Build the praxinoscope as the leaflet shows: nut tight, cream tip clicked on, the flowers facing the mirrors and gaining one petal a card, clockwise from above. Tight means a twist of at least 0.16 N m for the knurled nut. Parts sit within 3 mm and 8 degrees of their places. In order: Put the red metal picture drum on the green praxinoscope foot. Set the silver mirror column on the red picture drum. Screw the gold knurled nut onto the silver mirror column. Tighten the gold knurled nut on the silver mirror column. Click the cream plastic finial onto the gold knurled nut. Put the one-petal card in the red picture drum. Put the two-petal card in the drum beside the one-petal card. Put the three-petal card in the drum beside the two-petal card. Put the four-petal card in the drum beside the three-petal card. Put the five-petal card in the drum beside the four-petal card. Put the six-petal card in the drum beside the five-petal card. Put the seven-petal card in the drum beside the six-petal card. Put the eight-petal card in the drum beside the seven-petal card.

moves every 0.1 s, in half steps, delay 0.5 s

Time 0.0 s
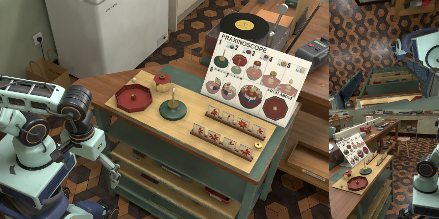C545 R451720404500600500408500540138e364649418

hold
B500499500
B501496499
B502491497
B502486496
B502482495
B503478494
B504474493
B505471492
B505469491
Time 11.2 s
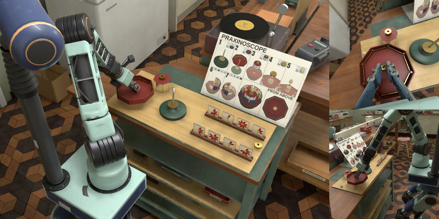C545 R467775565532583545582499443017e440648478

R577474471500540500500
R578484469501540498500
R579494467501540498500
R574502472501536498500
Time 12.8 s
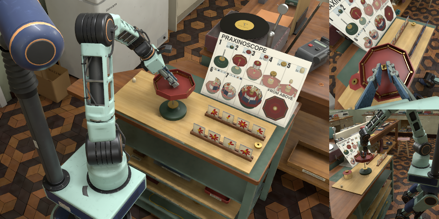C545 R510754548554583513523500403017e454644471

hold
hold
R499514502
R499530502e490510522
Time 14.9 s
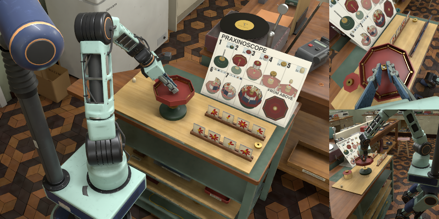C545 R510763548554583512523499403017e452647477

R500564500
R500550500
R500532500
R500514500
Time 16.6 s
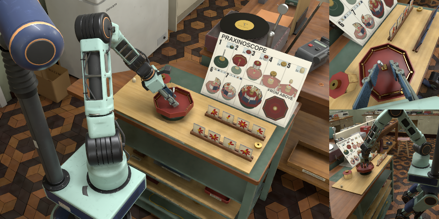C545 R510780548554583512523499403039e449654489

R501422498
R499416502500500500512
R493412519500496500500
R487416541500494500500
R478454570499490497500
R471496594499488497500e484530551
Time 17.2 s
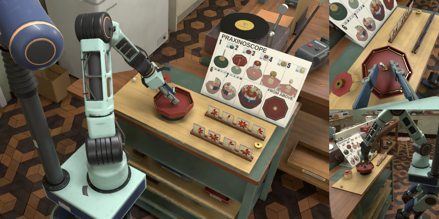C545 R510774548554583512523499403039e451651485

R467532604499486497500e479544571
R471546597502486497500
R472558592502484497500
R472566588504486498500
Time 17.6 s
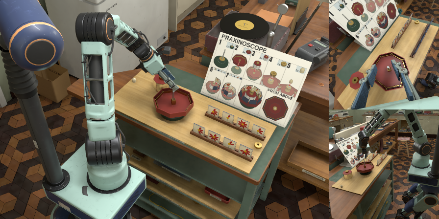C545 R509758551554583514525500403051e453645475

R478564570504488498500
R484552547
R492532525503494499500
R497514510
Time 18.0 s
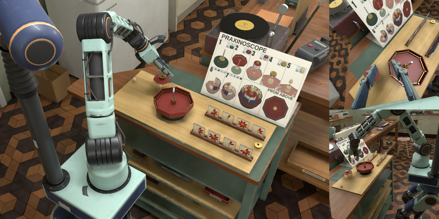C545 R502759573554582518534499406051e451653488

hold
hold
hold
R502512501
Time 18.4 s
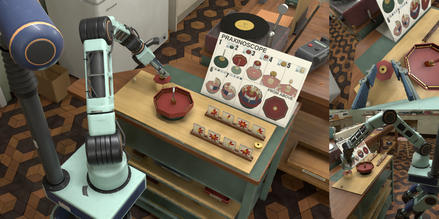C545 R497772588554581523541499409051e448665500

R502524501
R502528501
R500524500
R500514500
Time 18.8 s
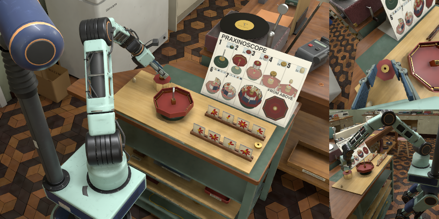C545 R497773589553581525543499410051e448666501

hold
hold
R500498500500500500460
R500500500500500500460
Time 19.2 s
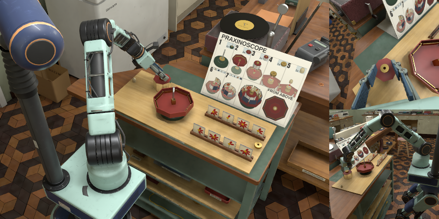C545 R497778589553581525543499410051e448668503

R500500500500500500460
R500500500500500500460
R500500500500500500471
hold
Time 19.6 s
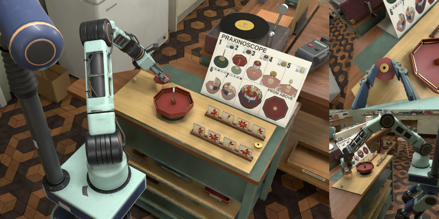C545 R497779589553581525543500410051e447669504

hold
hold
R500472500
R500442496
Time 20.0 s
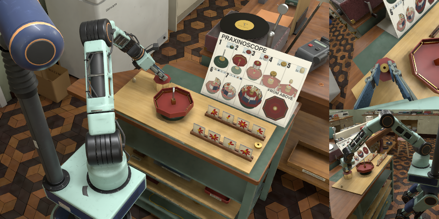C545 R497779589553581525543499410027e448668504

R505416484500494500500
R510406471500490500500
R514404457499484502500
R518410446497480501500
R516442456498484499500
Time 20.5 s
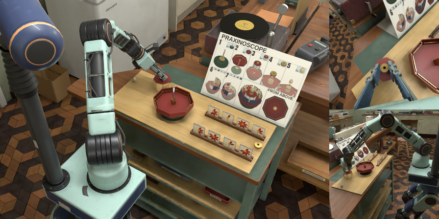C545 R497777589554581525543499410027e448667503

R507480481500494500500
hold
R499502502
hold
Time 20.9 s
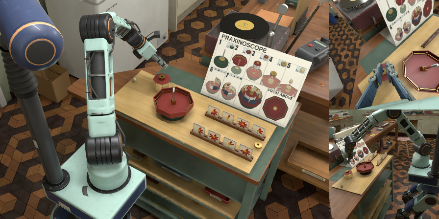C545 R499758583551581529550500413007e452655490

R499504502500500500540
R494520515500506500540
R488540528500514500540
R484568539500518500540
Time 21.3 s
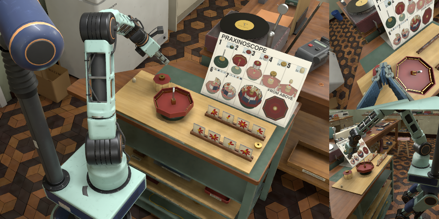C545 R501751578549581532556500417000e454649481

R484588539500520500535
R488584532500516500500
R491566520501510498500
R497538510
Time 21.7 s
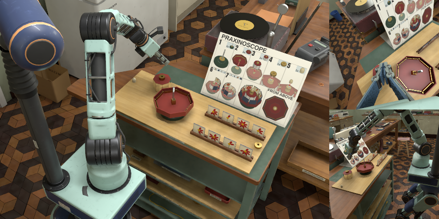C545 R501751578549581532555500416000e454650483

R498514503
R500502500
hold
hold
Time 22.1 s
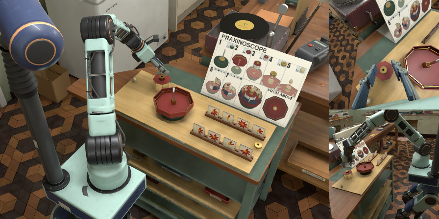C545 R497768587553581524542499409051e450662498

hold
R501510503
R500522504
R500528504
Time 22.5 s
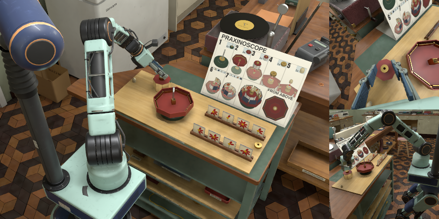C545 R497774588554581523540499409051e448666501

R499522502
R500512500
R500504500
hold
R500500500500500500460
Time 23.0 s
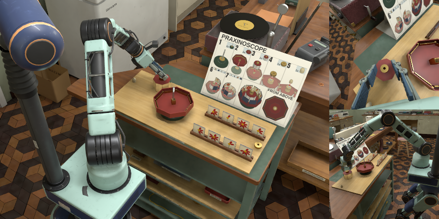C545 R497776588554581523540499409051e448667502

R500500500500500500460
R500500500500500500460
R500500500500500500461
hold
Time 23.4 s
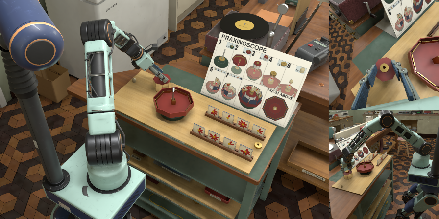C545 R497779589554581523541499409051e448669504

hold
hold
hold
R501472498
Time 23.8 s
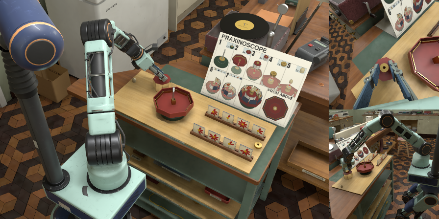C545 R497779589554581524541499409027e448669504

R500440496
R505414484499494502500
R510404471499488502500
R516404456500484500500
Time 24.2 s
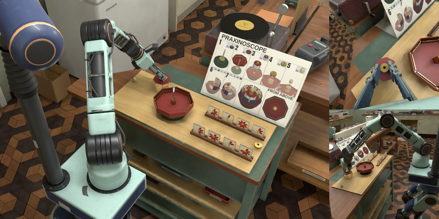C545 R497779589554581523541499409027e448669504

R519408444500478500500
R523420432498474499500
R526432423498470499500
R529444415498466499500
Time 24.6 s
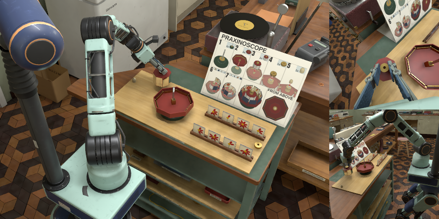C545 R497766586553581525543499410027e450662498

R530454409500464500500
R530468409499464502500
R527484414497466501500
R521504440498476499500
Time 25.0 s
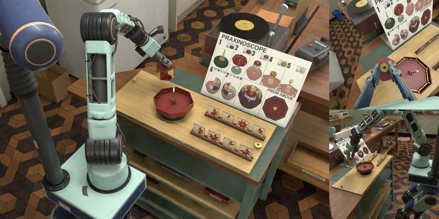C545 R502747574548581534559499419027e455647478

R511520469498488499500
R504520489497494501500
R502510497
hold
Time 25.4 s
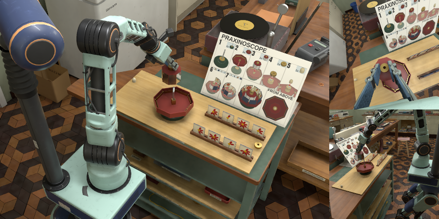C545 R508738554537581546578500438027e460638452

hold
hold
R498512499501500498500
R497528501501498498500
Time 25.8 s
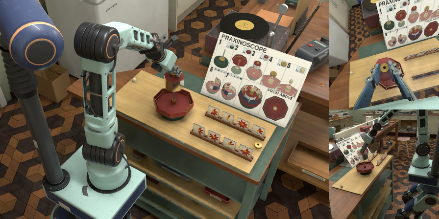C545 R510741548532581549584499446027e460637445

R499544502
R500554500
R500554500
R498546499
R498538499
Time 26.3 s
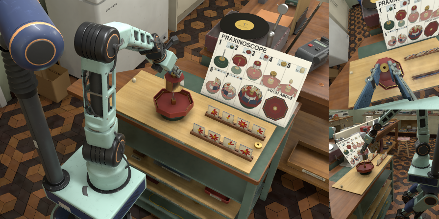C545 R510742547533581549584499445027e460637446

R500530500
R500524500
R500518500
R500510500
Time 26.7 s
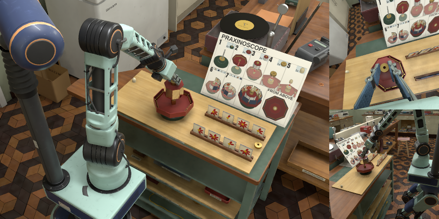C545 R510753548532581549584499446027e461638453

hold
hold
hold
R499504497
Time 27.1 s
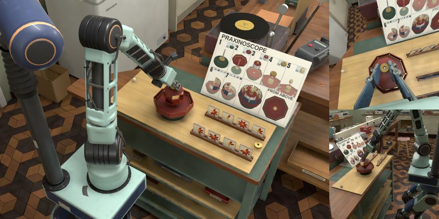C545 R510760548532581549584499446027e460640460

R498508496
R499510497501500498500
R500510500
R500506500
hold
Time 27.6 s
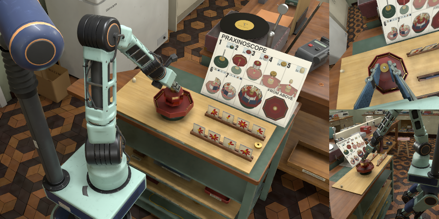C545 R510762548532581549584499446027e458640462

hold
hold
R500508500
R500514500
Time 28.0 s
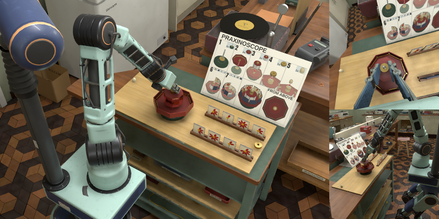C545 R510764547532580550584499447027e455641465

R500514500
R498508499
hold
hold
R500502500500500500521
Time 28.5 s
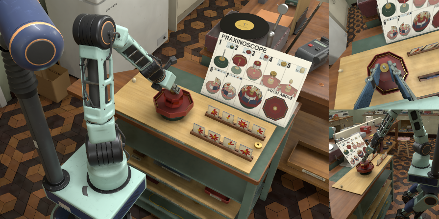C545 R510764547533581550584499446027e454642466

hold
R500500500
hold
hold
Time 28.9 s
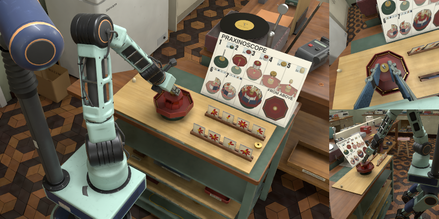C545 R510767547533580550584499446027e452643469

hold
R500474500499500502496
R503452499
R517450491499502502500
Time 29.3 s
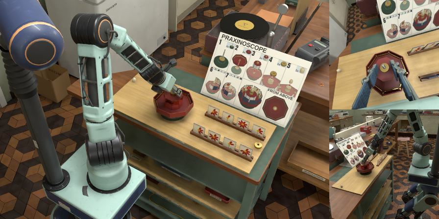C545 R510767547533581550584499446048e452643469

R520468489497504501500
R524476486496504502500
R521478487495504504500
R525476485495506504500
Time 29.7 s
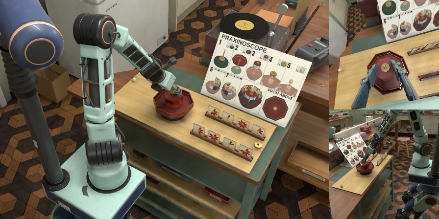C545 R510763548532581549584499446046e455642466

R542486476493508505500
R570496460489512507500e520502502
R589510450486516513500e531508514
R592520449486516513500e545512517
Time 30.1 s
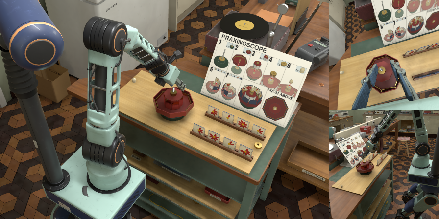C545 R513757545533582547583499444044e464639455

R593526448486516513500e561516515
R594530446486516513500e573518510
R590534448487516514500e581524503
R588536449488516512500e584530498
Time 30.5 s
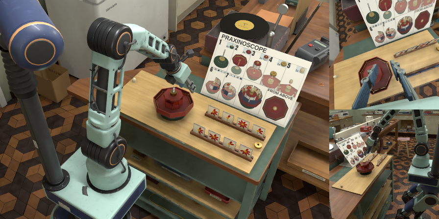C545 R526754538532587538578499438044e467638452

R588538449488516512500e588536491
R588538449488516512500e593542487
R588542449488516512500e594550481
R587544451490516513500e593558480
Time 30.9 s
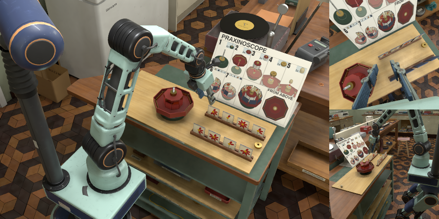C545 R546760527526593525570499429044e480642455

R585544453490516513500e583562488
R585546453490516513500
R583548453492516514500
R580550454492514514500
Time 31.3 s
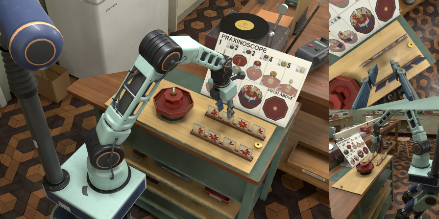C545 R565768516519597514562499421044e499649454

R570548460494512510500
R552544470496510507500
R533530480497506505500
R516514493
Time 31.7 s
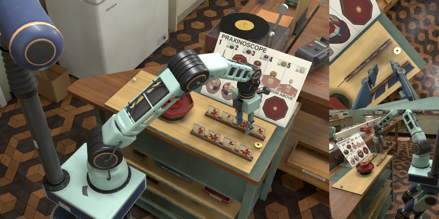C545 R584778506509599505552499414044e518663451

R504502500
R500498500499500497500
hold
hold
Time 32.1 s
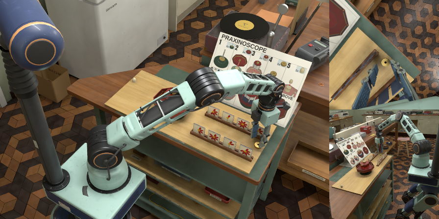C545 R597788498501600500544500410044e531679452

R499502502
R497510501
R497520501
R497522501
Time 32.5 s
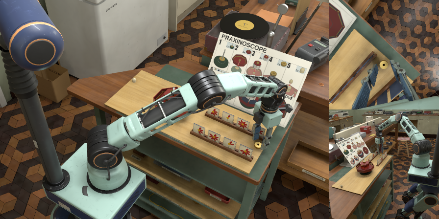C545 R598788498501600499544499410044e532682453

R500520500
R500512500
hold
hold
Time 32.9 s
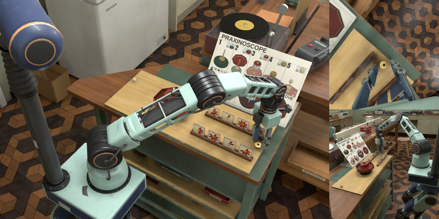C545 R598790498501600499544499410044e532682453

R500500500500500500460
R500500500500500500460
R500500500500500500460
hold
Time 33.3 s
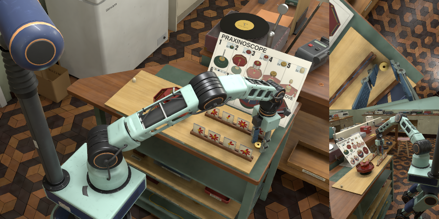C545 R598793498501600499544499410044e533684453

hold
hold
R500500500500500500462
hold
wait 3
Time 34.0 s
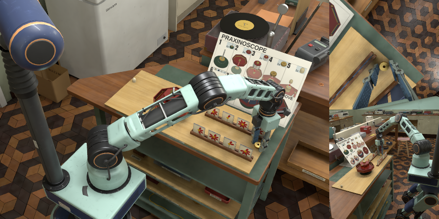C545 R598793498501600499544499410032e533683453

hold
R486482508
R471464518500496500500
R447452532500492500500
